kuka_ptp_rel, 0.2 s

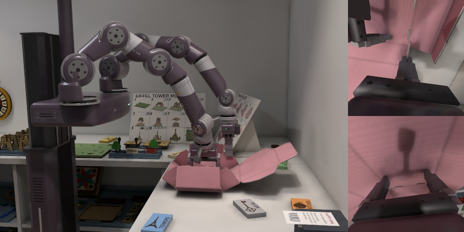R joints -21 49 60 43 52 29 -115, 450 56 780, 0 41 -91, -100 0 0, 93. L joints -8 55 27 62 0 33 7, 543 122 840, 4 0 -100, 1 100 0, 3. Torso joints 764. Base. Camera 551 -1348 1208, -15 98 -15, 99 15 -2

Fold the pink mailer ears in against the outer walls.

R: PTP_REL {A1 0.03, A2 0.18, A3 -0.20, A4 -0.05, A5 -0.14, A6 0.08, A7 0.14}
R: GRIP(93.9)
L: PTP_REL {A1 -0.33, A2 -4.04, A3 3.65, A4 5.30, A5 0.08, A6 -4.88, A7 0.24}
L: GRIP(3.7)
